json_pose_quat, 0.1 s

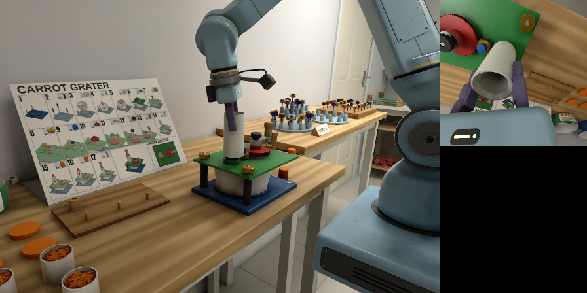R 409 184 189, -16 -9 -98, -51 86 0, 47. Camera -3 691 328, 64 -72 -28, -75 -67 2
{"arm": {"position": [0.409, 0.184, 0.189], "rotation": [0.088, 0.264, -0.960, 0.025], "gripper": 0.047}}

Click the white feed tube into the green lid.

{"arm": {"position": [0.412, 0.183, 0.185], "gripper": 0.037}}
